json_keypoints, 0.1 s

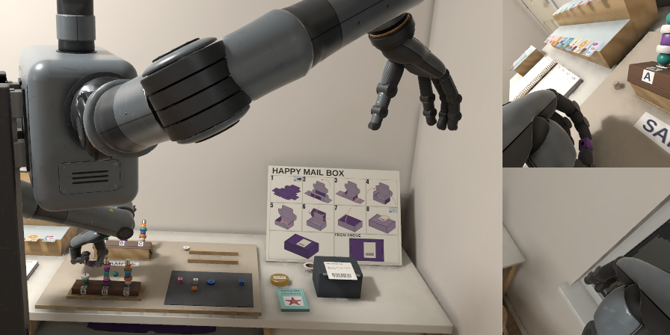R 498 -345 607, 0 0 -100, 100 0 0, 96, tips 17 -13 122, 29 106 123, 6 107 125, -18 107 121. L 124 459 36, 2 0 -100, 80 -60 2, 2, tips 17 -32 106, 25 -56 108, 6 -44 72, -13 -40 64. Base. Camera -92 -1062 782, 40 87 -28, 91 -40 5
{"right": {"points": [498.1, -345.3, 726.8, 440.0, -345.4, 606.9, 556.0, -345.3, 606.7], "thumb": [16.8, -12.7, 121.9], "index": [29.1, 106.0, 123.5], "middle": [5.6, 107.0, 124.6], "ring": [-18.0, 106.8, 121.1]}, "left": {"points": [121.5, 459.3, 156.2, 132.4, 452.4, 36.4, 115.0, 465.3, 36.0], "thumb": [17.1, -31.7, 106.4], "index": [24.8, -56.2, 108.2], "middle": [5.6, -43.7, 72.3], "ring": [-13.2, -40.1, 63.9]}, "base": [0.0, 0.0, 0.000]}

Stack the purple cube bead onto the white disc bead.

{"right": {"points": [497.9, -346.1, 726.7, 439.8, -346.0, 606.8, 555.8, -346.0, 606.7]}, "left": {"points": [117.5, 448.1, 174.8, 126.6, 440.9, 54.9, 112.4, 455.0, 54.7], "thumb": [18.1, -37.1, 105.0], "index": [24.8, -50.2, 106.2], "middle": [5.6, -43.7, 69.2], "ring": [-13.2, -40.1, 60.9]}, "base": [0.1, 0.0, 0.000]}
